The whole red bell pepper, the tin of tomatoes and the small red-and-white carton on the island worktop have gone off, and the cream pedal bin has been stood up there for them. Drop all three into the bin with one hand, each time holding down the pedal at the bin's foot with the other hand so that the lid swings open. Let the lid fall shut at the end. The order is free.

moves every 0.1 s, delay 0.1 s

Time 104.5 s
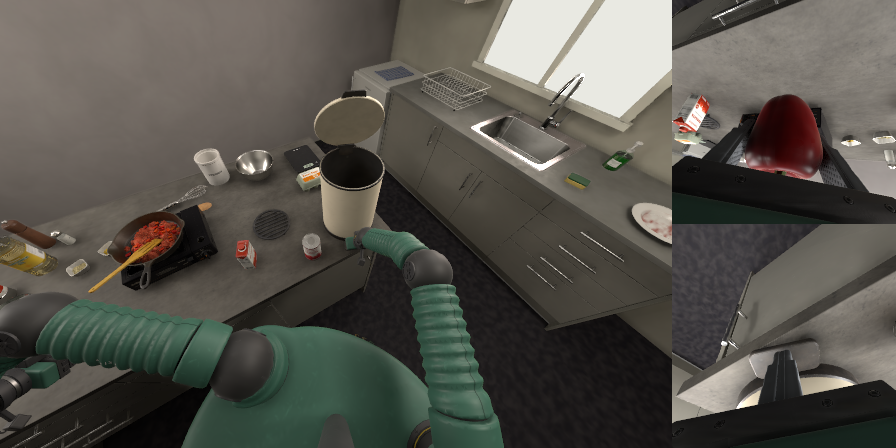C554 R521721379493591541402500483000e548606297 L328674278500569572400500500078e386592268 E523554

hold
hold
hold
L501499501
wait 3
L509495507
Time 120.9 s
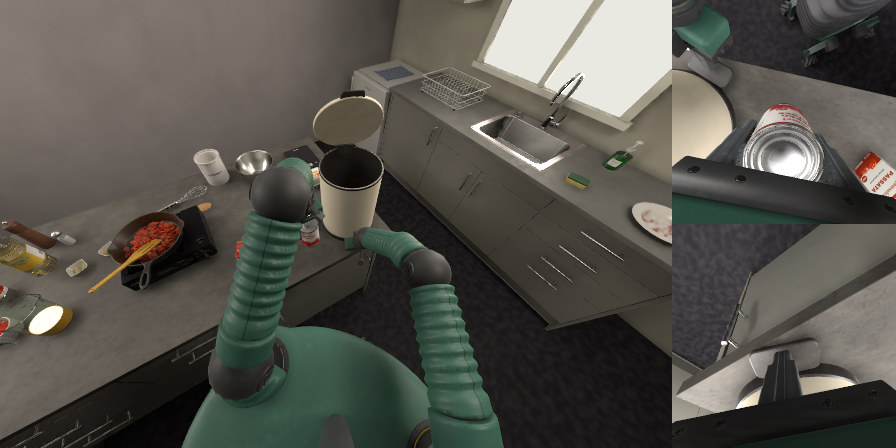C554 R520721379493591541402500483000e546606296 L473682370500600500413500450074e478564310 E523554

hold
hold
hold
L500498501
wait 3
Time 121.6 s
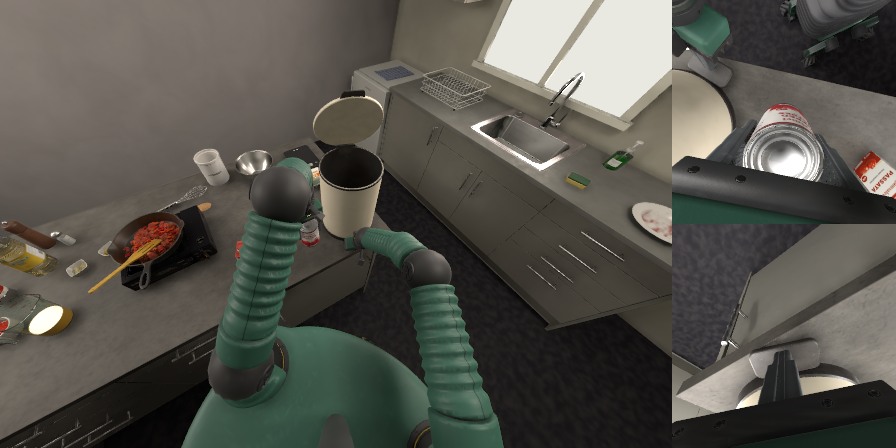C554 R520721379493591541402500483000e546606296 L473683370500600500413500450074e478564310 E523554

L500489500
L500477500501501500500
L501462501502503500500
L501451501503505501500
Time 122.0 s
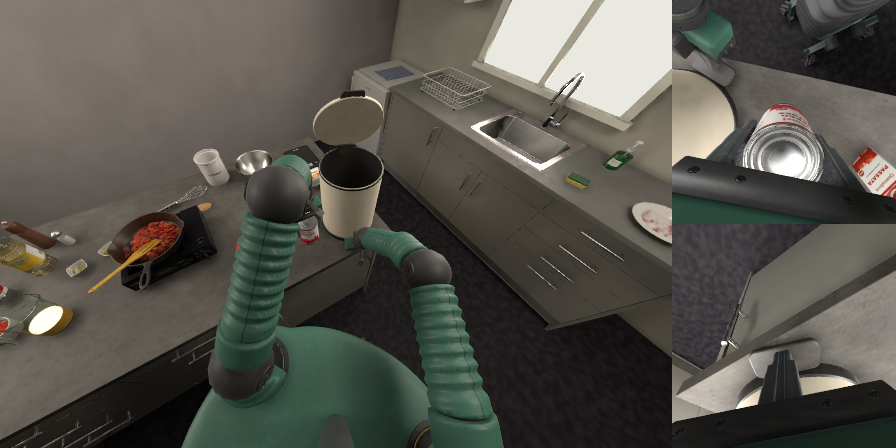C554 R520721379493591541402500483000e546606296 L473674370500600502412501452074e477560306 E523554

L501445502505507501500
L502443502506509501500
L503442504508512501500
L505442507509513501500
